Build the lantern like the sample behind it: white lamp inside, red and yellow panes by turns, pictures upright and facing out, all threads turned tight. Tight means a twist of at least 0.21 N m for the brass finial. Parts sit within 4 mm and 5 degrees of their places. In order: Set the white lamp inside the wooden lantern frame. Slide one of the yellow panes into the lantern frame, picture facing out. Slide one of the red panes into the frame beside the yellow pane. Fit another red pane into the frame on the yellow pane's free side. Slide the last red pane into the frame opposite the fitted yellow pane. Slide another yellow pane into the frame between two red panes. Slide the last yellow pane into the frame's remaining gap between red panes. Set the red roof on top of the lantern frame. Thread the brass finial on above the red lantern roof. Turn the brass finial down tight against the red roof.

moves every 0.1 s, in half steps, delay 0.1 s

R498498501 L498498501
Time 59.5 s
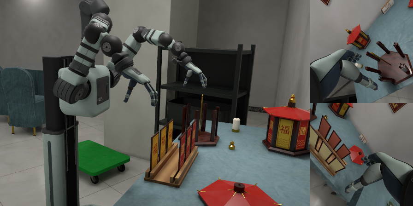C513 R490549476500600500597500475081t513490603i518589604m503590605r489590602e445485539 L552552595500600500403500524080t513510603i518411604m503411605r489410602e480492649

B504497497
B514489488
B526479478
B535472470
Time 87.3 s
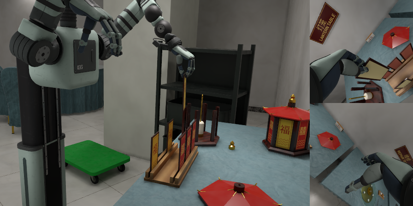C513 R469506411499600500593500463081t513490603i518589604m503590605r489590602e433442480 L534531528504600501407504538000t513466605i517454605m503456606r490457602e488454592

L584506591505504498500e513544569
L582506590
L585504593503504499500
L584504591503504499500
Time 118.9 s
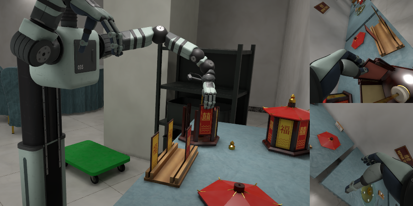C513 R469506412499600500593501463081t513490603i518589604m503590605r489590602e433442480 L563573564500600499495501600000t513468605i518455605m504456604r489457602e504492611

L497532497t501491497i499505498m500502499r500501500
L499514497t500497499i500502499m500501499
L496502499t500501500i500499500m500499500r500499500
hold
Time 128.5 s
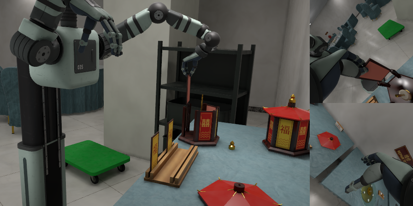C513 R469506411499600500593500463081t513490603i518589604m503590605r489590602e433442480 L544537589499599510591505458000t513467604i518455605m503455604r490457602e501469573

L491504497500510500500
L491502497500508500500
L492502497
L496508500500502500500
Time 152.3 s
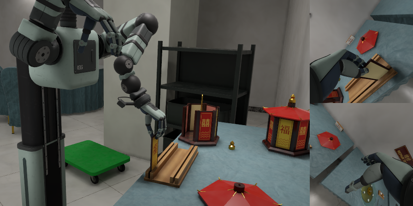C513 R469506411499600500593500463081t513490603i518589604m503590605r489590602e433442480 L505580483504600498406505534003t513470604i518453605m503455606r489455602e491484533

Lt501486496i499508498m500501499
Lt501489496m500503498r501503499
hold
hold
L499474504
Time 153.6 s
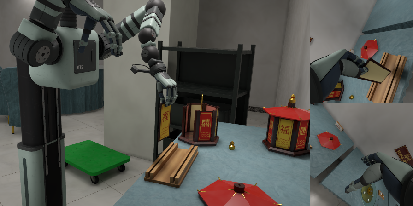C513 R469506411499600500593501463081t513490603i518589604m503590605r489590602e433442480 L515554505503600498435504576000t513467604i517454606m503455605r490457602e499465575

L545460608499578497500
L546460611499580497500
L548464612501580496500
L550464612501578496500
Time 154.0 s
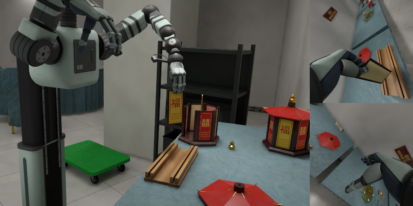C513 R468506412500600500593500463081t513490603i518589604m503590605r489590602e433442480 L525546529503600495487505599000t513467604i517454606m503455605r490457602e493468610

L550464612501578498500
L548464612501578498500
L547464609501578498500
L544470601501574498500t499491497i500507497m500501500
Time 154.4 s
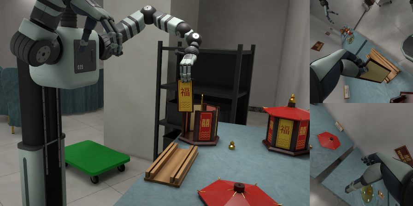C513 R469506412499600500593500463081t513490603i518589604m503590605r489590602e433442480 L536539554502600492545506589000t513467604i517454606m503455605r490457602e490468615

L540476589501566498500
L529488571503552499500
L519502547503534499500
L510512525503520499500
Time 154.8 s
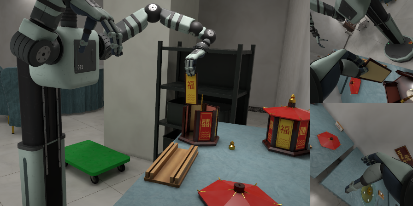C513 R469506411499600500593500463081t513490603i518589604m503590605r489590602e433442480 L544535572500600491579506562000t513467604i517454605m503455605r490457602e495467604

L503514510
L497508501
L496502499500500500500
hold
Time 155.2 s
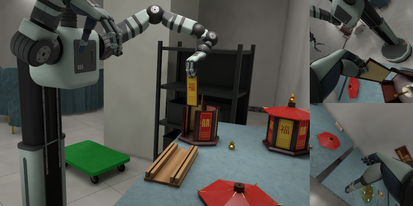C513 R469506412499600500593500463081t513490603i518589604m503590605r489590602e433442480 L545537575500600492582505557000t513467604i517454605m503455605r490457602e498468601

L498500499
hold
hold
hold
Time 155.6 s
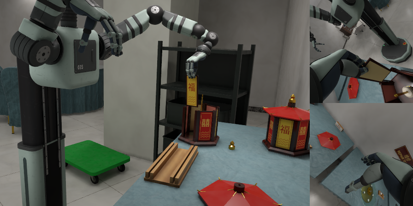C513 R469506412499600500593500463081t513490603i518589604m503590605r489590602e433442480 L545538575499600491582505557000t513467604i517454605m503455605r490457602e498469601

hold
hold
L495496496
L494496493
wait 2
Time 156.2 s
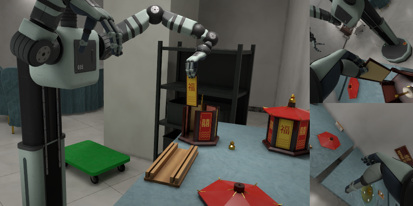C513 R469506412499600500593500463081t513490603i518589604m503590605r489590602e433442480 L545537574500600491582505557000t513467604i517454605m503455605r490457602e498468601

hold
L492502497500506500500
L491504495499510497500
L491504495499508497500
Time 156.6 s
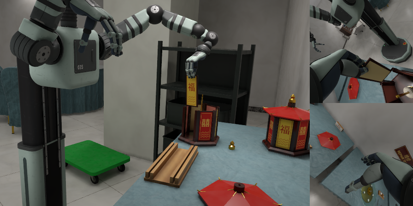C513 R469506412499600500593500463081t513490603i518589604m503590605r489590602e433442480 L544538574499600491583505555000t513467604i517454605m503455605r490457602e498468600

L493502495498504499500
L496506499
L497512501500502500500
L493510506
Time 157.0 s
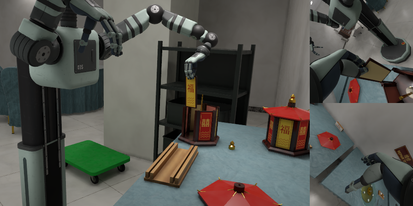C513 R469506411499600500593500463081t513490603i518589604m503590605r489590602e433442480 L544539573500600490585505552000t513467604i517454605m503455605r490457602e498468600

L488504508
L492504504502498501500
L500508496504500501500
L504512489507500505500
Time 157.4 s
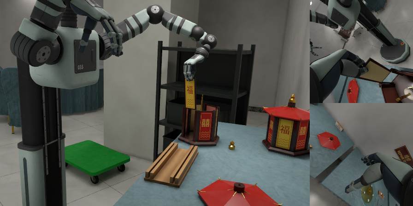C513 R469506412499600500593500463081t513490603i518589604m503590605r489590602e433442480 L543541574500600491585505552000t513467604i517454605m503455605r490457602e498468600

L507512486506500507500
L506508489505500504500
hold
hold
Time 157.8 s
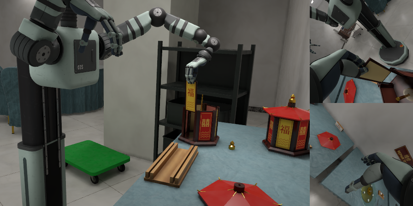C513 R469506411499600500593501463081t513490603i518589604m503590605r489590602e433442480 L545544572496600495585506552000t513467604i517454605m503455605r490457602e501472596

hold
hold
L498522499501500503500
L503548499500498504500
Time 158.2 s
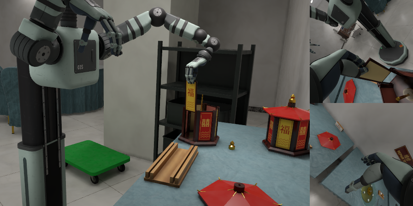C513 R469506412499600500593500463081t513490603i518589604m503590605r489590602e433442480 L544544572496600495585506552000t513467604i517454605m503455605r490457602e501471596

L505568498500498504500
L503580499
L498584499
L496580499500500500500
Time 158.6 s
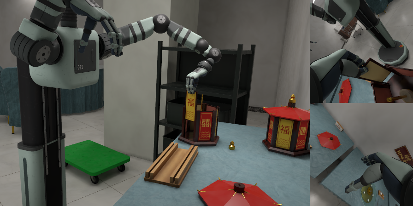C513 R469506411499600500593501463081t513490603i518589604m503590605r489590602e433442480 L546558572493600496585508552000t513467604i517454605m503455605r490457602e506481595

L496572499
L496562499
L496546500
L494532500500500500500t500493497i500504498
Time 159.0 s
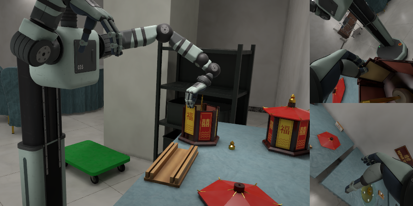C513 R469506412499600500593500463081t513490603i518589604m503590605r489590602e433442480 L546574572493600496585508552000t513467604i517455605m503455605r490457602e510491593

L494514498t500498500i500501500r500501500
Lt501500500i500499500m500499500r500499500
Lt500501500
Li500499500m500498500r500498500
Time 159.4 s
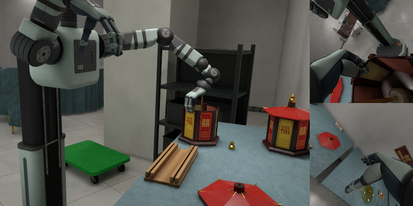C513 R469506412499600500593500463081t513490603i518589604m503590605r489590602e433442480 L546578572493600496585508553002t513469605i518454605m503455605r490457602e510494593

Lt500500499i500498500m500498500r500498500
Lt500502500i500496500m500496500r500496500
Lt500507500i500493500m500492500r500492500
Lt500509500i500493500m500492500r500490500
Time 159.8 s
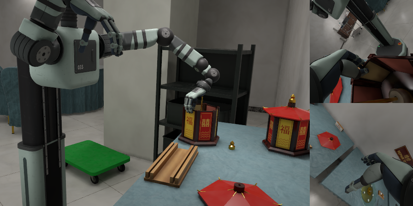C513 R469506412499600500593501463081t513490603i518589604m503590605r489590602e433442480 L546579572493600496585508552006t513471604i518452605m503452605r490454602e510494593

Lt500505500
Lt500501500
hold
hold
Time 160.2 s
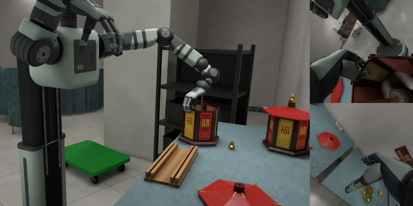C513 R469506412499600500593500463081t513490603i518589604m503590605r489590602e433442480 L546578572493600496585508552019t513477604i518445605m503445605r490444602e510494593

hold
L497482501
L497464501
L496450499
L496444499
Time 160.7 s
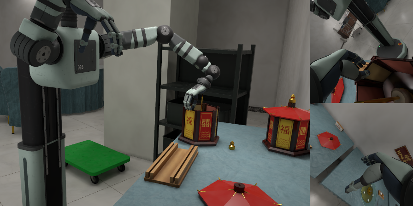C513 R469506412499600500593501463081t513490603i518589604m503590605r489590602e433442480 L546574572493600496585508552019t513477604i518445605m503445605r490444602e510492594

L496452500
L497464501
L498480499
L498494499
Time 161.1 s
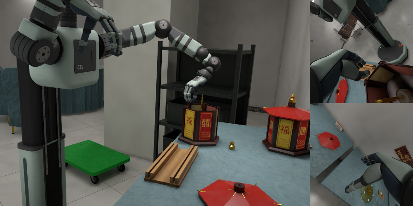C513 R469506411499600500593500463081t513490603i518589604m503590605r489590602e433442480 L546565572493600496585508552019t513477604i518445605m503445605r490444602e508485595

hold
hold
hold
B506498500
B515495500
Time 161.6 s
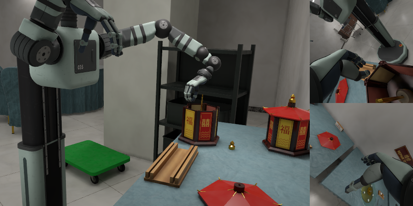C513 R469506412499600500593501463081t513490603i518589604m503590605r489590602e433442480 L546565572493600496585508552019t513477604i518445605m503445605r490444602e508485595

B526492500
B535490500
B542487500
B545486500
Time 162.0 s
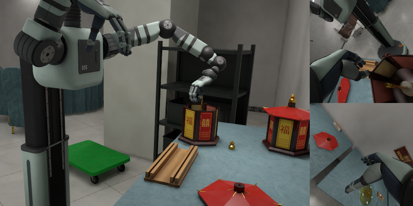C513 R476505406500600499593500463081t513490603i518589604m503590605r489590602e441442473 L553564566493600496585508553019t513477604i518445605m503445605r490444602e516485588

B546486500
B546486500
B543487500
B536489500
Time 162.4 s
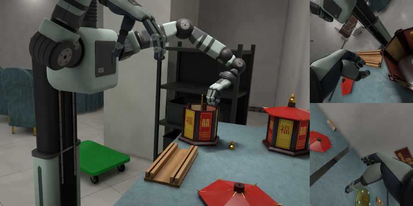C513 R494506392499600500593501463081t513490603i518589604m503590605r489590602e458442460 L571565552493600496585508552019t513477604i518445605m503445605r490444602e532485575

B528491500
B518494500
B508498500
hold
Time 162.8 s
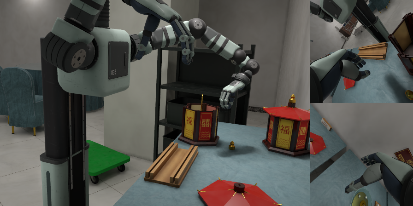C513 R505506382499600500593501463081t513490603i518589604m503590605r489590602e468442452 L582565543492600496585508552019t513477604i518445605m503445605r490444602e543484567

hold
hold
hold
hold
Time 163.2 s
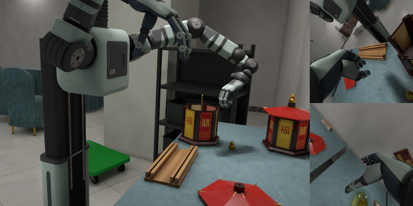C513 R503505384500600499593500463081t513490603i518589604m503590605r489590602e468442452 L580564545493600496585508553019t513477604i518445605m503445605r490444602e543485567

hold
hold
hold
hold
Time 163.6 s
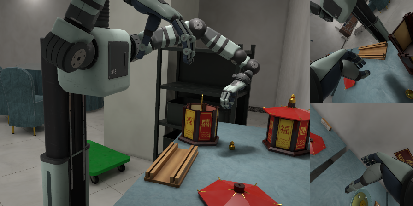C513 R505506383499600500593501463081t513490603i518589604m503590605r489590602e468442452 L582565543493600496585508552019t513477604i518445605m503445605r490444602e543485566

E499501
E485516
E462542
E439568
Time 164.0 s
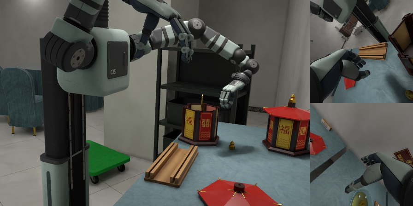C513 R504506383499600500593500463081t513490603i518589604m503590605r489590602e468442452 L581565544493600496585508553019t513477604i518445605m503445605r490444602e543485566

E431578
E442566
hold
hold
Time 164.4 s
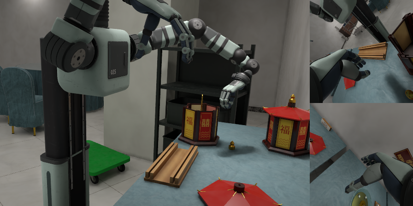C513 R504506383499600500593500463081t513490603i518589604m503590605r489590602e468442452 L581565544493600496585508552019t513477604i518445605m503445605r490444602e543485566

hold
hold
hold
hold
